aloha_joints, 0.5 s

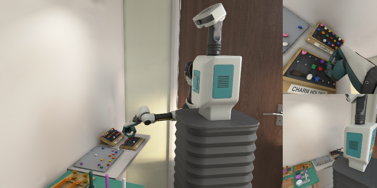R joints -14 29 103 -1 -59 48, 380 -427 855, 3 -3 -100, 84 -54 4, 2, tips 18 34 106, 18 58 108, 6 43 69, -10 41 62, -22 40 56. Torso joints 453. Base. Camera 457 1011 1445, -11 -97 -19, -99 12 0
[-0.241, 0.498, 1.800, -0.012, -1.023, 0.830, 0.02, 0.018, 0.034, 0.106, 0.018, 0.058, 0.108, 0.006, 0.043, 0.069, -0.010, 0.041, 0.062, -0.022, 0.040, 0.056, 0.453, 0.000, 0.000, 0.000]

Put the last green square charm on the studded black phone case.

[-0.237, 0.493, 1.787, -0.005, -1.017, 0.835, 0.00, 0.018, 0.035, 0.105, 0.018, 0.057, 0.107, 0.006, 0.043, 0.069, -0.010, 0.041, 0.062, -0.021, 0.040, 0.056, 0.453, 0.000, 0.000, 0.000]
